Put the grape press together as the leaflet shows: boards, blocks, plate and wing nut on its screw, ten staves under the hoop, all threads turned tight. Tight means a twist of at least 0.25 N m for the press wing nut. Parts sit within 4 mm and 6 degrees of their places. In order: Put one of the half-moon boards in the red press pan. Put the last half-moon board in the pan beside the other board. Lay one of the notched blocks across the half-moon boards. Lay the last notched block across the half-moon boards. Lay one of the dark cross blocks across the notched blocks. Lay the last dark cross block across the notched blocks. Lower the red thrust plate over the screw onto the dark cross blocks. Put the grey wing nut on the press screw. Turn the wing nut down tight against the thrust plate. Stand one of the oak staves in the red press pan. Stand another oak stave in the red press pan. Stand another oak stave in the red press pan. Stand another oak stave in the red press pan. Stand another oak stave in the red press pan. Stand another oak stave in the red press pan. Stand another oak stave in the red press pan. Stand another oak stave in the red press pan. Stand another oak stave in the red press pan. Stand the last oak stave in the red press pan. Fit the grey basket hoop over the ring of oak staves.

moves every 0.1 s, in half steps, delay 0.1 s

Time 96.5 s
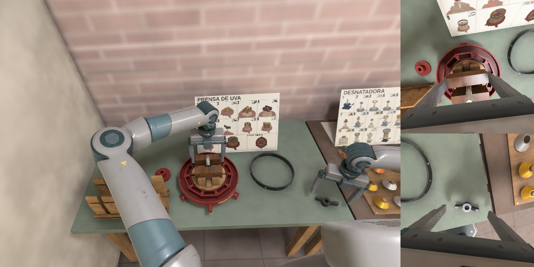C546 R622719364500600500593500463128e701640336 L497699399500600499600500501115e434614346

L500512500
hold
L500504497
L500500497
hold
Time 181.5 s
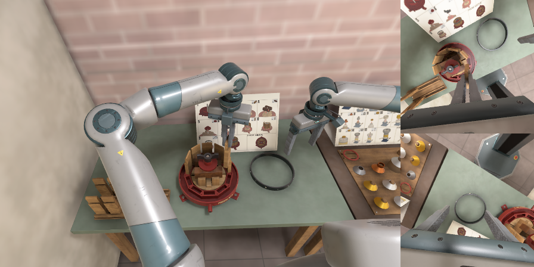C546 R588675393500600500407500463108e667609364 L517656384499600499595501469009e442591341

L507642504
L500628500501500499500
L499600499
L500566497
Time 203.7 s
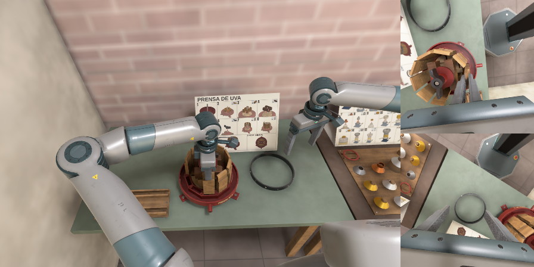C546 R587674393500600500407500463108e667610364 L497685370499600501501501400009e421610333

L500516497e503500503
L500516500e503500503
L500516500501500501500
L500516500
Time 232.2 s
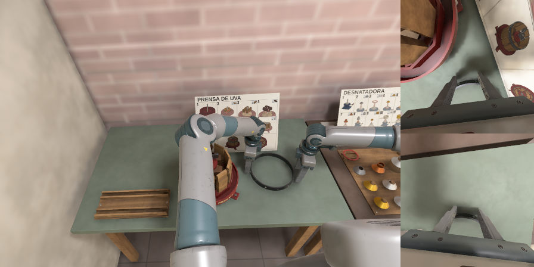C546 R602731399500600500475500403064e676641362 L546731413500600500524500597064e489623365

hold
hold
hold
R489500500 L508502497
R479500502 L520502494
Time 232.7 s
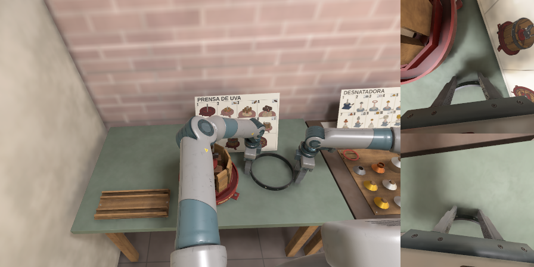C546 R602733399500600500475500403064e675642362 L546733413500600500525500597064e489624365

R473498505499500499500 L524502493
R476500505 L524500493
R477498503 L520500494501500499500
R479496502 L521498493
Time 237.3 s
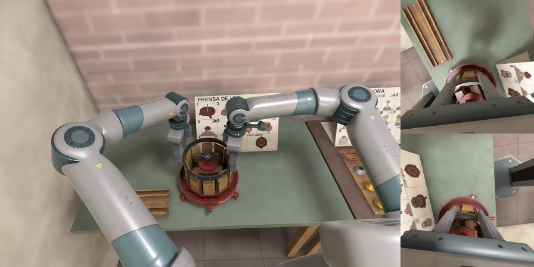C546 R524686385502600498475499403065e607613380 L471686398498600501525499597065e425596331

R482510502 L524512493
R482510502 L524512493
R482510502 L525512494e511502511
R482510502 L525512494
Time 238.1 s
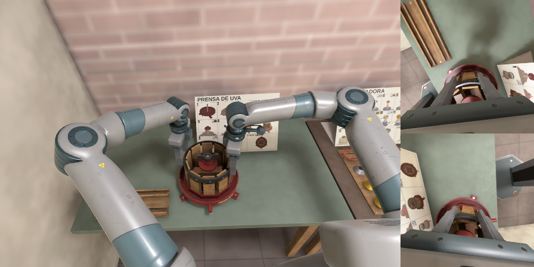C546 R524691385502600498475499403065e606615381 L471691398498600501525499597065e425597332

R480510500 L524514493e502518510
R483510500 L524512493e500522511
hold
L524504493
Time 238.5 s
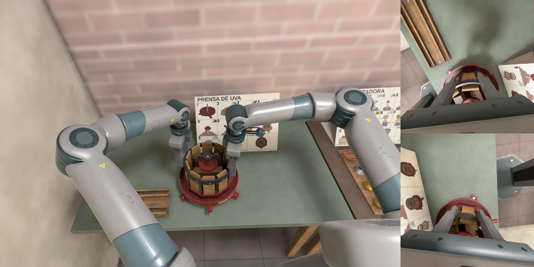C546 R524693385503600498475499403066e606616381 L471693398498600502525499597065e425599332

hold
hold
R496502496 L508504497
R513500493 L493502502
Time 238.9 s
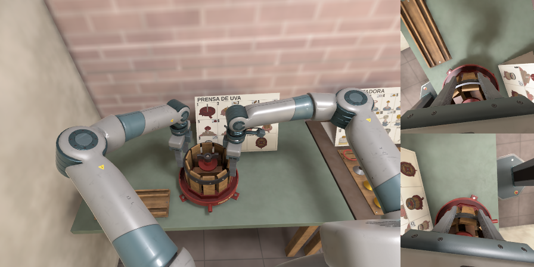C546 R524693385502600499475499403066e607616381 L471693398498600502525499597065e424600332

R535490487 L469492506
R559472482 L445474513
R565428482 L438428515
R561386484e562432479 L444386512
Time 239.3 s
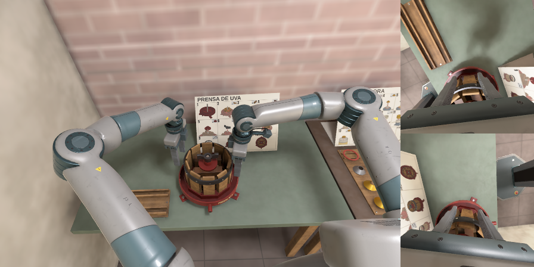C546 R531689383500600500475500403064e615613381 L464689400500600500525500597064e421600330

R548358485e549416472 L455358509
R538354487e536418471 L466354506
R527382490e524436476 L476380505
R518414493 L484414502
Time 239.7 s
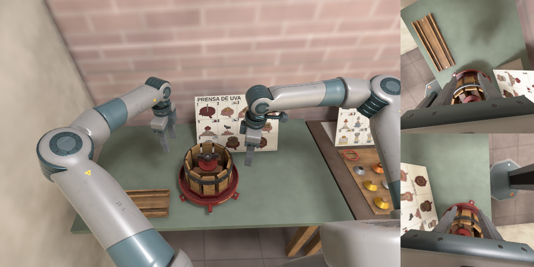C546 R537669381499600500476500403064e621603377 L458669402500600501525499597064e421594326

R511454497 L492452500
R506478497
hold
hold
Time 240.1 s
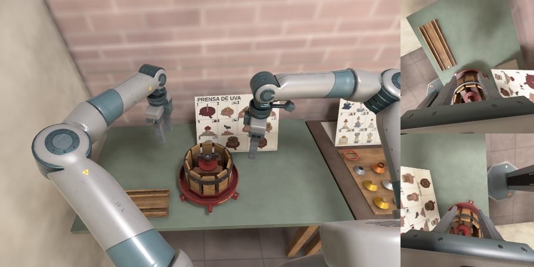C546 R538660381500600500476500403064e623597375 L456661402500600500525500597064e422590324

R501500499
hold
hold
hold
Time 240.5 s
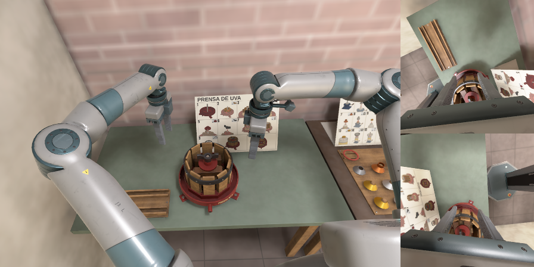C546 R538660381500600500476500403064e623597375 L457661402500600500525500597064e422590324

hold
R503502497
hold
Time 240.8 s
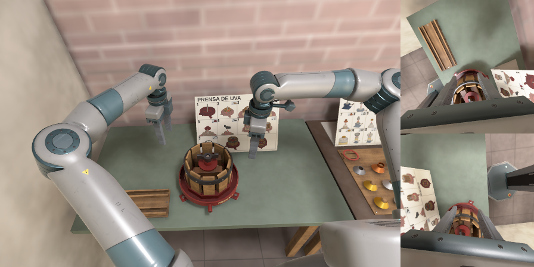C546 R538660381500600500476500403064e623597375 L457661402500600500525500597064e422590324

hold
hold
hold
hold
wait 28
done
